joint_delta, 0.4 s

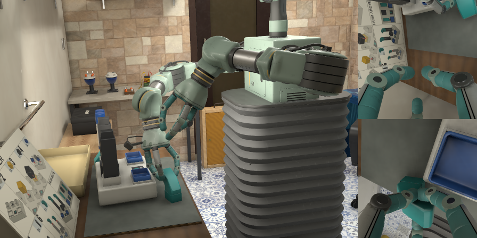R joints 83 -11 -95 58 -106 82 -36, 493 203 863, -10 29 -95, -20 -94 -27, 21, tips 0 -6 146, 5 3 146, -38 22 146. L joints 107 73 -94 132 -134 89 -119, 481 329 1048, 58 -5 -81, -74 -44 -51, 38, tips 0 16 147, 12 -7 147, -45 -27 147. Torso joints 349. Base. Camera 615 1320 1334, -16 -96 -25, -98 18 -5

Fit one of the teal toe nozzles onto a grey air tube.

R564542525576504530606484t500518488i476485480m529484490 L500499500501500501501501t500499500i500500500m500500500 B500500500
